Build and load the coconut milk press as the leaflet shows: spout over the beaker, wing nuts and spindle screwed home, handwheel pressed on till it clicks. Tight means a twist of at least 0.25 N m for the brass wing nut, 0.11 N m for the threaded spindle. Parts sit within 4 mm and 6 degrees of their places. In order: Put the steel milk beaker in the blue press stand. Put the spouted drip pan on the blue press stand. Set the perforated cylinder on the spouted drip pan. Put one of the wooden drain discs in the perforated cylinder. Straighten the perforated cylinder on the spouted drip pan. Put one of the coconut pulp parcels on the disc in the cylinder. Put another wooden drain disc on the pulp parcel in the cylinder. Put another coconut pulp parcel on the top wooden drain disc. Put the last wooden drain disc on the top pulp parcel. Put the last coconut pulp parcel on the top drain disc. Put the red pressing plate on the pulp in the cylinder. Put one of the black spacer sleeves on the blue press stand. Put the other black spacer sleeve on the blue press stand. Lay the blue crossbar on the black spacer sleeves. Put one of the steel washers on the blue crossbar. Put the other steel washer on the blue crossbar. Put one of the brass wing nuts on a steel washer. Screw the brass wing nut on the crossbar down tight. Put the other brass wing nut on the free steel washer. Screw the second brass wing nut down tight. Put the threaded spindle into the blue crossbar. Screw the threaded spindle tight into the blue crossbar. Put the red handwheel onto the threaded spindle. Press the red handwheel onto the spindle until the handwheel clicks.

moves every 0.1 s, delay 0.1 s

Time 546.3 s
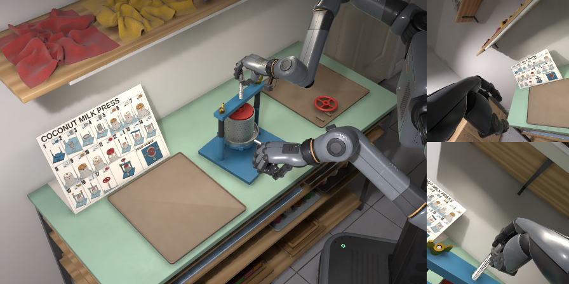C545 R523779611469589534440454566016t516529624i525563625m506560624r487542557e601713647 L532750479468594507592533481024t517482624i526426625m506456575r487460566e641750430

R500499499500502500500t500499500i500501500m500501500
R499499498t500498500i500502500m500502500
Rt500497500i500503500m500502500
Rt501496500i500504500m500506500r500499503
Rt501498499m500507500r500499505
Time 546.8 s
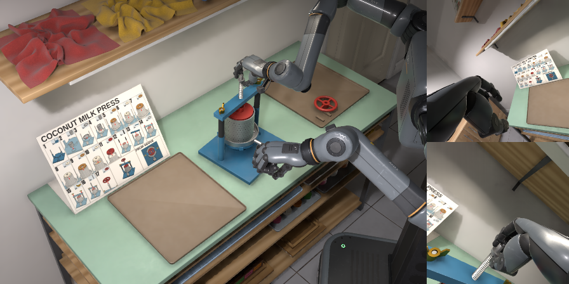C545 R523779611470589535443454568021t515527624i525566625m506563624r487541558e600713646 L532750479467594507592533480024t517482624i526426625m506456575r487460566e641750430

Rt501500500r500499506
Rm500502501r500500506
Ri500500499
hold
Rm500499500
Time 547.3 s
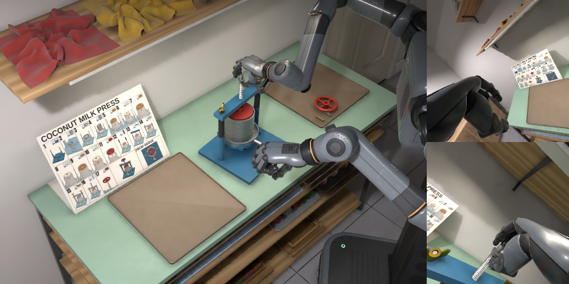C545 R523779611470589535443454568027t516526624i525568625m506569625r487540566e600713646 L532750479467594507592533480024t517482624i526426625m506456575r487460566e641750430

hold
hold
R501500503500477501500
R501500504500455501500e542487550
R504500505500447500500e555489556
R504500505500447500500e559509554
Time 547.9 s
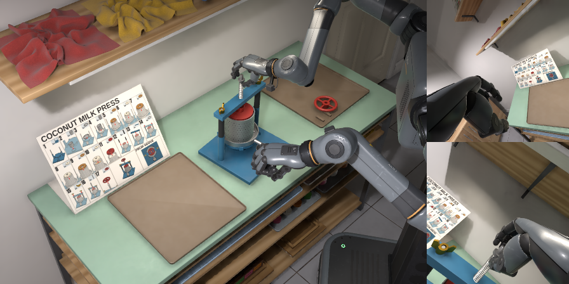C545 R522779610460588525425453547026t516526624i525569624m506568625r487540566e608711656 L531751478468594507592533481024t517482624i526426625m506456575r487460566e641750430

R502500504500451500500e554521544
R500499504500454501500
R499499502499457501500
R500501503500461499500
R500502505500464499500
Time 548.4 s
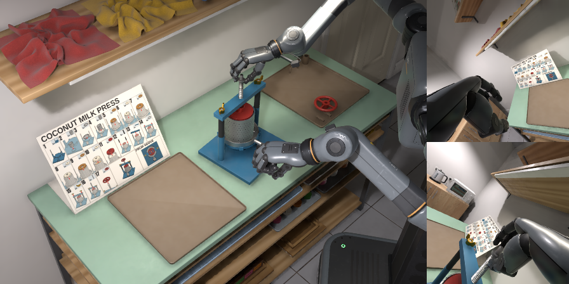C545 R522778610456588481418452467028t516524624i525569624m506568625r487540566e633723676 L532750479467594507592533480024t517482624i526426625m506456575r487460566e641750430

R499502506500465499500t501502499e495541500
R497501506499461500500
R496499502498456500500
R497500501499460500500t500504500i500496500m500495500
R498499500500474500500t499503501
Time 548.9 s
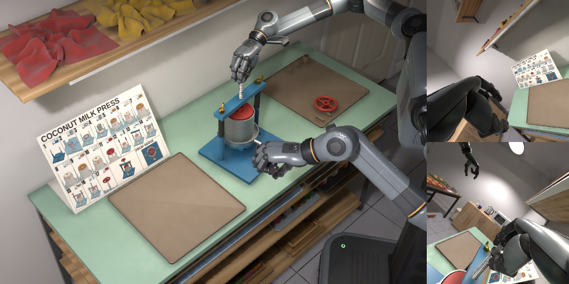C545 R522779612479588457460452422025t517526623i525568624m506568625r487540566e621738669 L532750479467594507592533480024t517482624i526426625m506456575r487460566e641751430

R500499499500487500500m500495500
Rt500498500i500496500m500496500
R501499499500508500500t500504499i500499500m500498499
R501500499500527499500t501509498i500498500m500497499r500500499
R503500499500539500500t501511497i500498499m500497498r500500498
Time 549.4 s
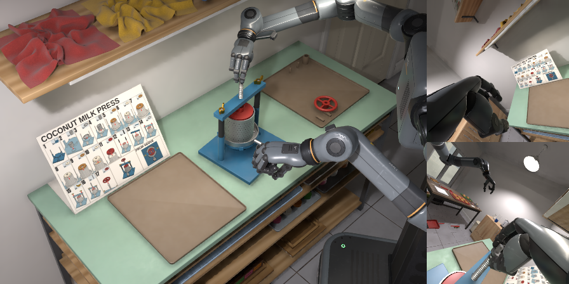C545 R522779611483588455466452419019t517527624i525564624m506561624r487540566e623737671 L532750479468594507592533480024t517482624i526426625m506456575r487460566e641751430

R505500498500539501500t501511498i500497499m500497499r500500497
R503499497500534501500t502510498i500495499m500497499r500500497
R502499496500530500500t503510498i499493499m500496499
R501498495499529500500t504511497i499493498m500495498r500501498
R501497494499532501500t505513497m500495498r500501498e493457493
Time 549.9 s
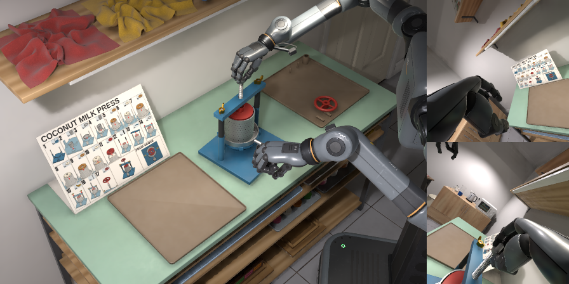C545 R522779611461588473426453452015t514531623i525564625m506560624r487540563e634729677 L532750479467594507592533480024t517482624i526426625m506456575r487460566e641751430

R501498495499536501500t506515496i499494498m500495498r500501498e483466487
R502499495501538500500t507518495r500501498e475476483
R501499494501542499500r500501498e464486477
R500500493501545499500t508518495i499493498r500501498e452489465
R499500493501550499500t508516495r500500498e443496453
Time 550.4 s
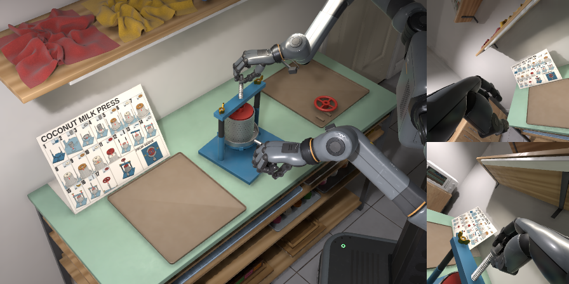C545 R523779612454588506413453516012t513531623i525563624m506556623r487542559e619713666 L532750479467594507592533480024t517482624i526426625m506456575r487460566e641750430

R498499493501554499500t509514496m500499499r500500498e440506441
R498498492502545499500t504506499i500496499m500501500r500500499
R498497491502525500500t500498501i500501500r500500501
R498497494501497501500t500497501i500502500m500502501
R498497499500468501500t501497500m500502500
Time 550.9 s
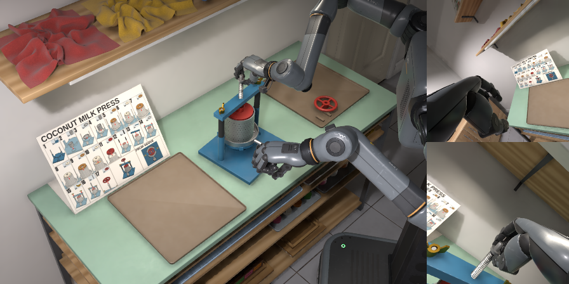C545 R523780612470589535442454567011t512532623i525564625m506556622r487542558e601716649 L532750479468594507592533480024t517482624i526426625m506456575r487460566e641750430

R500498501500452500500t501497500i500502500m500502500e547486550
R501499501500448500500t501498500i500503500m500502500e555499551
R500500500499449500500t502497500i500504500m500508501r500499503e557517547
R499500501500452500500t504497500i500502500m500509501r500499505
R499499503500454501500m500509501r500499505
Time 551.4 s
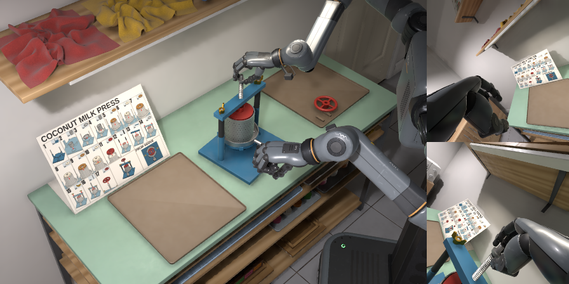C545 R522779611454589500411454502023t513526623i525568625m506564624r487542560e627717673 L532750479467594507592533480024t517482624i526426625m506456575r487460566e641750430

R499499503499455501500t503499500m500503500r500499505
R500502505500455500500t502501500 L499500501
R499503507501456499500t502502500m500498500e494543499 L499500501
R497502507500454499500t500501500e476530488 Le500501500
R496500503499453500500m500500501e457521476
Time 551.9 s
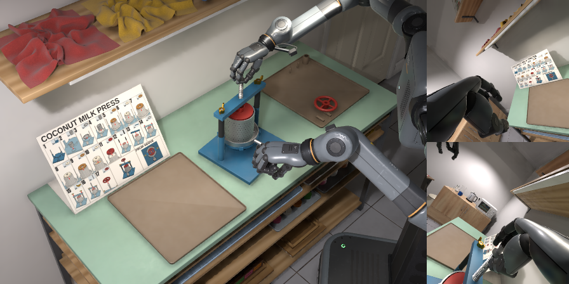C545 R522779611468588466438453437027t517525623i525568625m506568624r487540566e629734675 L532750479467594507592533480024t517482624i526426625m506456575r487460566e641750430

R497500501499462500500t499505500i500495500m500495500e457514473
R498498499499477500500
R500499499499489500500i500495500m500494500 L502500499
R502499500500496500500t500501500i500499500m500499500 L503499500
R502500500500510500500t501511497i500496498m500497498r500500499
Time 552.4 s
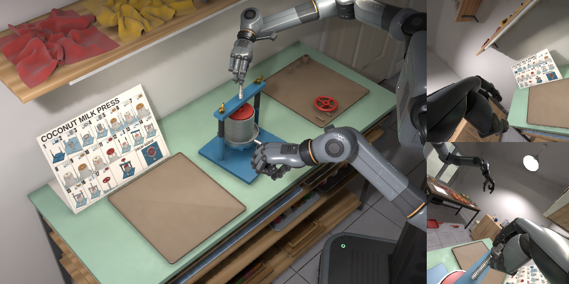C545 R522779611487587453474452416019t516528624i525564625m506563625r487540566e616738666 L532750479468594507592533480024t517482624i526426625m506456575r487460566e641750430

R502500499500530499500t503520494i499491497m500493496r500500497 L500500500
R503499498500541500500t503523492i499489496m500491496
R504498497500541501500t504520493r500500497
R503498496500538501500t506521492i499488496m500493497r500500497
R501497495499537501500m500492496
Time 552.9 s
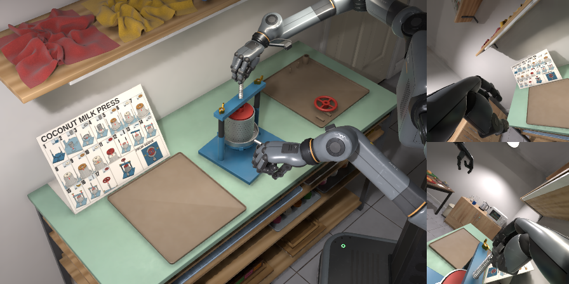C545 R522779611465588469432453443013t512532622i525563624m506561623r487540563e633730677 L532750479467594507592533480024t517482624i526426625m506456575r487460566e641750430

R501496495499537501500t509520493r500500497e493455493
R501496495499540501500t510521493r500500497e483463487
R501497495500542500500e473476482
R502497494501544499500t511522492m500497498r500501498e462486476
R501497492501545499500e451487464
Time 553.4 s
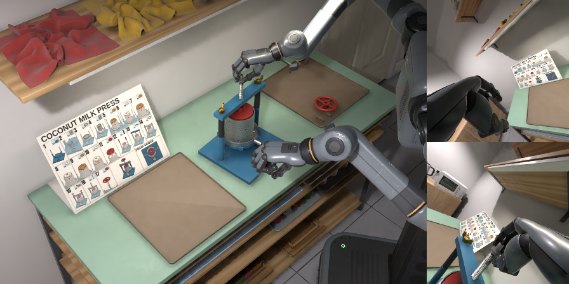C545 R522780612453588499412453504009t512534622i525562624m506555620r487540559e623715670 L532750480467594507592533480024t517482624i526426625m506456575r487460566e641750430

R500496491501549500500t511518493i499489496m500501501r500501498e443492451
R498495490502553500500t506517495i499489497m500498501r500501499e440499438
R498494488502543500500t502507498i500495499m500499500e454504446
R498494488501523500500t499499500i500501500m500499499r500500501
R498494491501508500500t501498500i500502500m500501499r500499501
